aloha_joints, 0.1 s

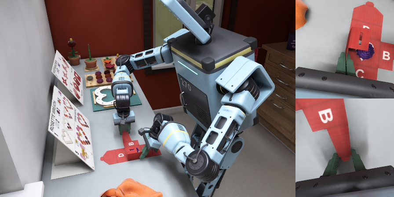R joints 84 40 -95 110 66 -83 -9, 395 -180 16, -1 -8 -100, 99 -14 0, 35. L joints 63 24 -88 119 17 -92 82, 379 40 17, 51 -5 -86, -14 -99 -3, 1. Torso joints 483. Base. Camera 702 913 860, -33 -81 -49, -92 39 -2
[1.102, 0.417, -1.541, 2.077, 0.303, -1.612, 1.435, 0.01, 1.457, 0.690, -1.657, 1.916, 1.159, -1.451, -0.149, 0.32, 0.483, 0.000, 0.000, 0.000]

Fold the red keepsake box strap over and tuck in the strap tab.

[1.099, 0.420, -1.544, 2.069, 0.307, -1.606, 1.431, 0.00, 1.505, 0.585, -1.684, 1.876, 1.181, -1.617, -0.087, 0.26, 0.482, 0.000, 0.000, 0.000]
